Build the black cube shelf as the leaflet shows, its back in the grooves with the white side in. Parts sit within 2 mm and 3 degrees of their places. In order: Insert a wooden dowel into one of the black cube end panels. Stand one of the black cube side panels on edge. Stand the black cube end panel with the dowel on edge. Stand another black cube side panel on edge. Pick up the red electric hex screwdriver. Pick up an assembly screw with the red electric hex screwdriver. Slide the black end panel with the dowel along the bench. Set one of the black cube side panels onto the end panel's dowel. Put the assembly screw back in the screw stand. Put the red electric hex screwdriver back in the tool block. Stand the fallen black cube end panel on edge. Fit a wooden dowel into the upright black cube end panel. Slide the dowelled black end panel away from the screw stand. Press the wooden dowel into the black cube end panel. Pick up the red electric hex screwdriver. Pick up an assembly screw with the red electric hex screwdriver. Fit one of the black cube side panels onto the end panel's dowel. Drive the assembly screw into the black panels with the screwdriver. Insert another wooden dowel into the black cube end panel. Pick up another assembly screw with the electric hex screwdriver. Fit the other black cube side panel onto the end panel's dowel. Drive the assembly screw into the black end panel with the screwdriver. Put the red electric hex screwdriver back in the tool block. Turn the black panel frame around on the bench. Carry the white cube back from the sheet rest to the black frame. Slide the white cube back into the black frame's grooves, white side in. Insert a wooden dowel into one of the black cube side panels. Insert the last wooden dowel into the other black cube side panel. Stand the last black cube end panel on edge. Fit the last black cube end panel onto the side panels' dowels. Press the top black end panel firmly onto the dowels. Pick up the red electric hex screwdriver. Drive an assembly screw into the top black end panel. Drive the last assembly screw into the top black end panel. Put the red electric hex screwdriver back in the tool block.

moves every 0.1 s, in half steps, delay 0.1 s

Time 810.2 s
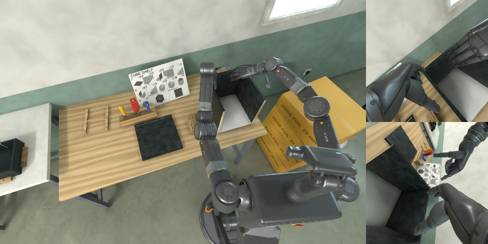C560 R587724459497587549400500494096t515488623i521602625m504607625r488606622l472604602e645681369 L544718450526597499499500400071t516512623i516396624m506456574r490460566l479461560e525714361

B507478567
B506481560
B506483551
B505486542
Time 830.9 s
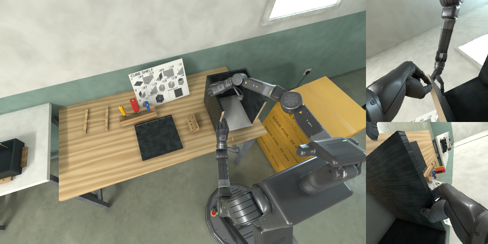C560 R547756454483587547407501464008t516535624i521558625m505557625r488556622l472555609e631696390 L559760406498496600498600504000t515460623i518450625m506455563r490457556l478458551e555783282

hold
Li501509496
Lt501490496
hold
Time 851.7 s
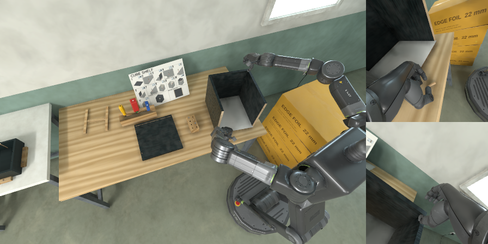C560 R604736496496598520474480594047t515516625i521578625m504578625r488578621l472580609e683682426 L578817401522597486446500416009t517470607i518436607m506456574r490460566l478461560e544716335

L500514500
L501510498
hold
L501500498
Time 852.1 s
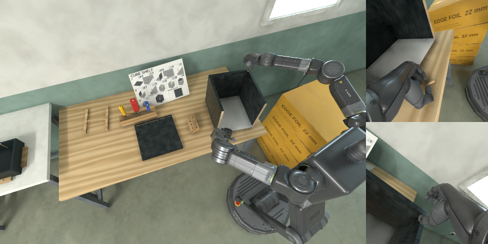C560 R604735496496598520474480594047t515516625i521578625m504578625r488578621l472580609e683682426 L578821400522597486447500416009t517470607i518436607m506456574r490460566l478461560e545720335

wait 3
L501500498
hold
L503502497
hold
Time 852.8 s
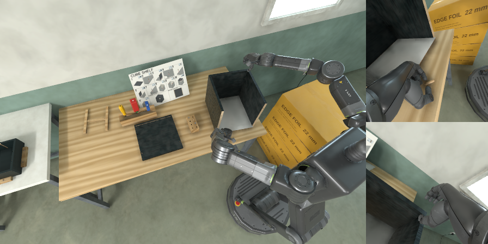C560 R604736496496598520474480594047t515516625i521578625m504578625r488578621l472580609e683682426 L578822400522597486447500415009t517470607i518436607m506456574r490460566l478461560e545720335

L504502498
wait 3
Lt500497500i500502500
Lt500495500i500505500
hold
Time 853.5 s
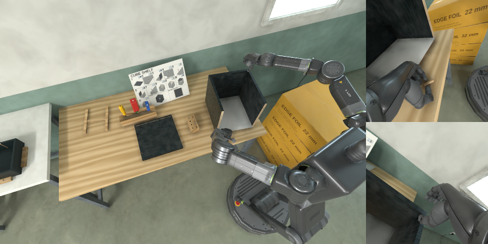C560 R604735496496598520474480594047t515516625i521578625m504578625r488578621l472580609e683682426 L578822400522597486447500415007t517469606i518437608m506456574r490460566l478461560e545721335

Li501505500
Lt500498500i501505500
Li501505500
Lt500498500i500505500
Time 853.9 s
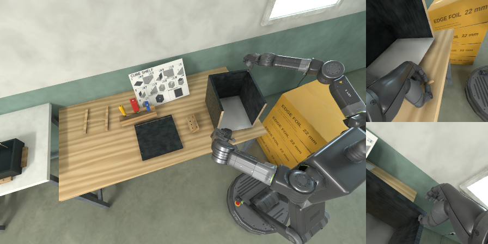C560 R604736496496598520474480594047t515516625i521578625m504578625r488578621l472580609e683682426 L578822400522597486447500415000t518465606i519444608m506456574r490460566l478461560e545721335

Lt500497500i500505500
Lt500500499i500501499r500500499l500500499
Lt501498498i501502498m500500497r500500497l501500497
hold
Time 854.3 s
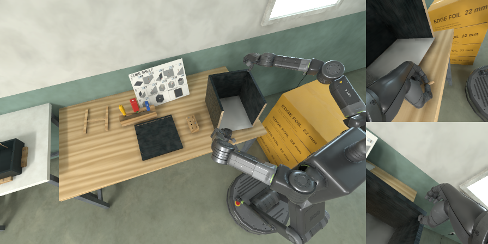C560 R604736496496598520474480594047t515516625i521578625m504578625r488578621l472580609e683682426 L578822400522597486447500415000t517465606i519446608m506456574r490460566l478461559e545721335

Lt500496499i500504499m500500497r500500497l501499497
Li500504499m500500497r500500497l501500497
L501500498m500500497r500500497l500500498
Lm500500497r500500497l500500498
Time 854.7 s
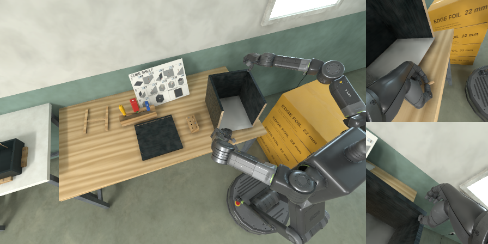C560 R604736496496598520474480594047t515516625i521578625m504578625r488578621l472580609e683682426 L578822400522597486447500416000t518464606i519447608m506456570r490460562l479460556e545721335

Lm500500497l500499498
Li501503498m500500497r500499498
hold
Lm500499498l500499499
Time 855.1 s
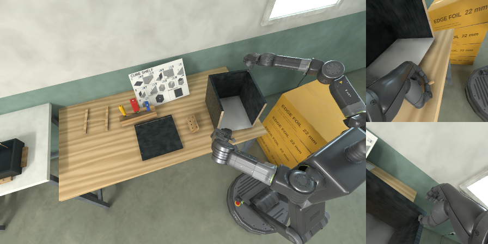C560 R604735496496598520474480594047t515516625i521578625m504578625r488578621l472580609e683682426 L578822400522597486447500415000t518464606i519447608m507456566r490459559l479460553e546721335

Lr499499499
L501498498
hold
hold
L501490498t500499499i500502499m500500501l500500501
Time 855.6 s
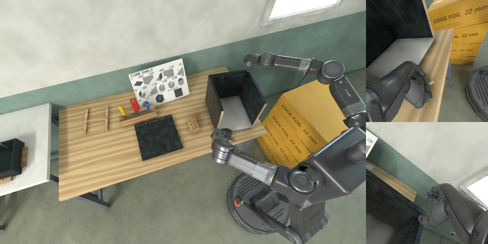C560 R604736496496598520474480594047t515516625i521578625m504578625r488578621l472580609e683682426 L578822400522597486447500415000t518464606i519447608m507455564r490458558l478459552e546721335

L501484498m500501502r500500501
L501478498t500498499m500501503r500500502l500501502
L501478498
L501476498
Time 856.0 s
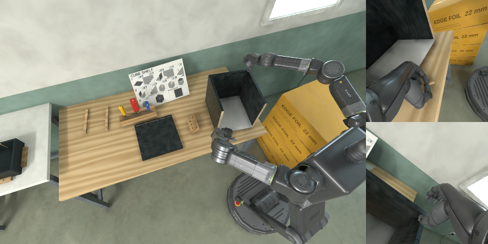C560 R604736496496598520474480594047t515516625i521578625m504578625r488578621l472580609e683682426 L578820400522597486447500415000t517464606i519447608m507456567r490458559l478459554e545719335

L501476498
L501476498
L501476498
L501478498
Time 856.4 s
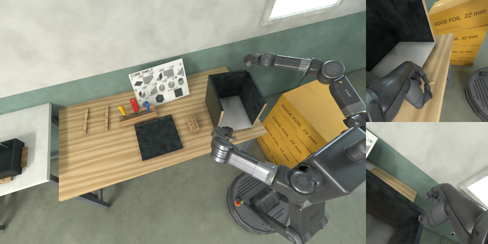C560 R604735496496598520474480594047t515516625i521578625m504578625r488578621l472580609e683682426 L578816400522597486447500415000t517464606i519447608m507456567r490458560l478460554e544715334

L500478500
L501478498
L501478498
L501484498
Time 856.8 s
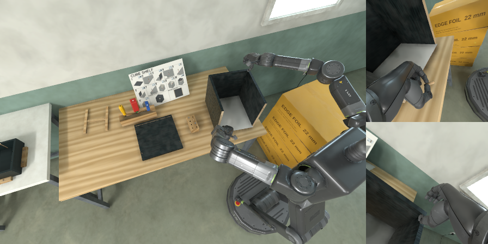C560 R604736496496598520474480594047t515516625i521578625m504578625r488578621l472580609e683682426 L578812400522597486447500415000t517464606i519447608m507456567r490458560l478460554e543712334

hold
hold
hold
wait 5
R503500497 L508496499504506501500
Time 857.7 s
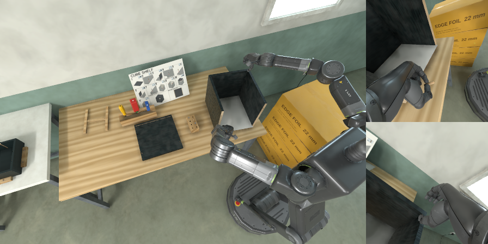C560 R604736496496598520474480594047t515516625i521578625m504578625r488578621l472580609e683682426 L578811400522597486447500415000t517464606i519447608m507456567r490458560l478460554e543710334

R503502497 L513496500510514503500
R503504497 L520496501517524504500
R503504500 L523498500521530506500
R504506498 L527498501523532506500
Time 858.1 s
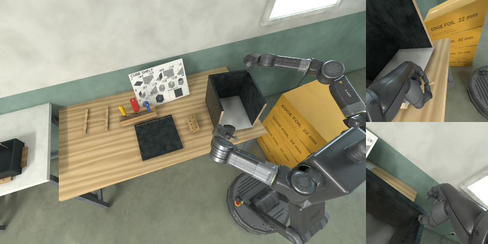C560 R604736496496598520474480594047t515516625i521578625m504578625r488578621l472580609e683682426 L580810401519598490440504420000t517464606i519447608m507456567r490458560l478460554e542711333

R503506497 L526496503525534507500
R503506497 L526496503525534507500
R501506498 L527494504526532506500
R503506497 L527494504528532507500
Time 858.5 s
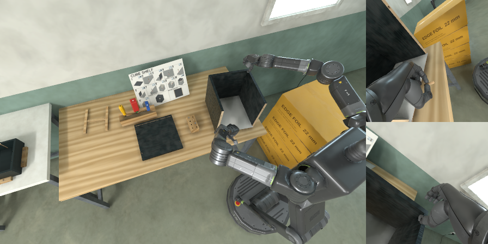C560 R604738496496598520474479594047t515516625i521578625m504578625r488578621l472580609e683683426 L585810402513599504422513439000t517464606i519447608m507456567r490458560l478460554e542715332

R503506497 L526494503528532507500
R503506497 L525492504528532507500
R504506498 L525492504528530507500
R504506498 L525490507528528507500
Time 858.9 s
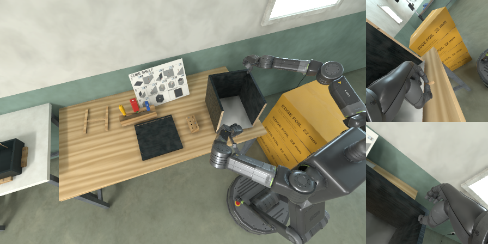C560 R605739496496598520474480594047t515516625i521578625m504578625r488578621l472580609e683684426 L590809404511597519410518460000t517464606i519447608m507456567r490458560l478460554e542719330

R503506497 L525490507528528507500
R501506498 L525488507531530507500
R501504498 L526490506531530507500
R501504498 L525488507531528507500
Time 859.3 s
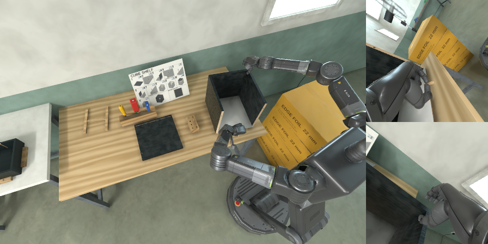C560 R605741496496598520474480594047t515516625i521578625m504578625r488578621l472580609e683685427 L594807406512593534404519479000t517464606i519447608m507456567r490458560l478460554e542722328

R503504497 L525486507531526507500
R503506497 L524484509532526508500
R503506497 L525484507532526508500
R503506497 L525484507532526508500
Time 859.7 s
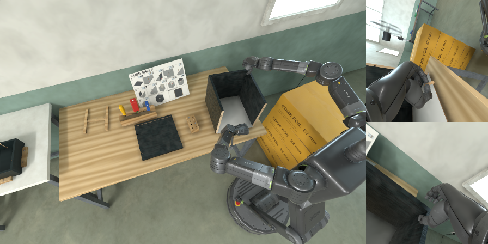C560 R605742496496598520474480594047t515516625i521578625m504578625r488578621l472580609e683685427 L598805408515585550401517501000t517464606i519447608m507456567r490458560l478460554e542726326

R501506498 L525484507532526508500
R501506498 L524482509533524506500
R501506498 L524480509533524506500
R503506497 L524480509533524506500
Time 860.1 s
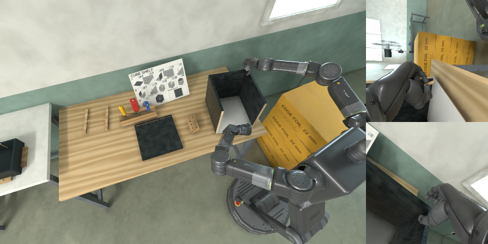C560 R605744496496598520474480594047t515516625i521578625m504578625r488578621l472580609e683686427 L604801411521572566403508523000t517464606i519447608m507456567r490458560l478460554e543730325

R503506497 L525478507535524508500
R504504498 L525478507535522508500
R501504498 L523478506535522508500
R501504498503502500500 L521476506535522508500
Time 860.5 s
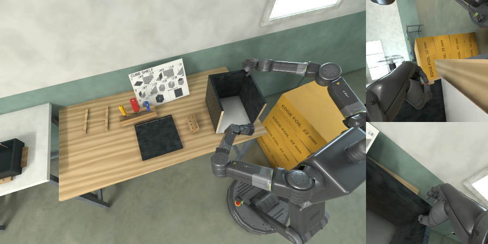C560 R605746496496598520474480594047t515516625i521578625m504578625r488578621l472580609e683687427 L609797413529557577408496538000t517464606i519447608m507456567r490458560l478460554e544734324

R501506498 L522476505536520506500
R503506497 L522474505536520506500
R503506497 L522476505536520506500
R503506497 L523472506538520507500
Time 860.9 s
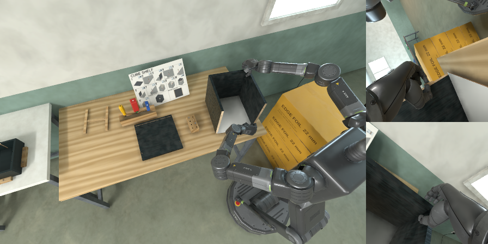C560 R605747496496598521475479594047t515516625i521578625m504578625r488578621l472580609e683688427 L613792415538539584414482548000t517464606i519447608m507456567r490458560l478460554e545737322

R501506498 L522474505538518507500
R501506498 L520472504538516507500
R501504498 L520472504537516509500
R501504498 L522470502538516507500
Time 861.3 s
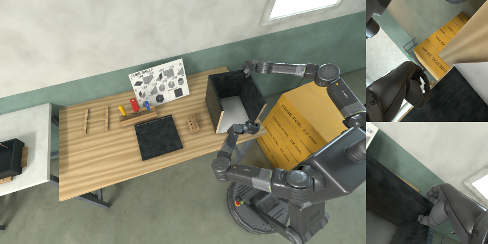C560 R605749496496598521474479594047t515516625i521578625m504578625r488578621l472580609e683689427 L617786416547520586421465551000t517464606i519447608m507456567r490458560l478460554e547741321

R503506497 L522470502538516507500
R503506497 L518470499538516507500
R503506497 L518470499539514509500
R501504498 L518470499539514509500
